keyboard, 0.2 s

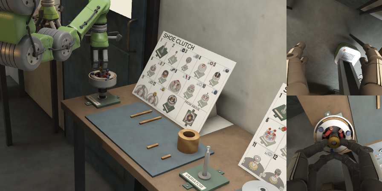R -146 611 1522, 0 100 -2, 27 -2 -96, 21, tips 18 -19 146, 18 19 146, -18 6 142, -18 -6 142. L -403 594 1815, 0 100 0, 82 0 -58, 126, tips 18 74 147, 18 -74 147, -18 -74 147, -18 74 147. Base. Camera 762, 2 43 90, 100 -5 0

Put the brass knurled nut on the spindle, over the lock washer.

R> w7 e24 x15
